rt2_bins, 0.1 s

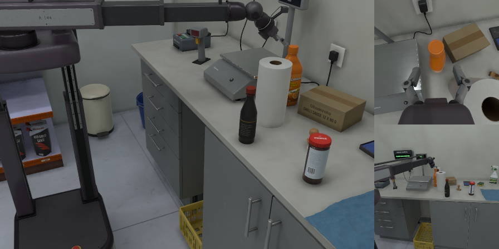R 344 1001 293, 6 72 -69, 100 -8 0, 62. Camera 1602 94 781, -80 31 -51, 36 93 0

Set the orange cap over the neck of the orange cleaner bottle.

0 128 124 128 128 128 128 29
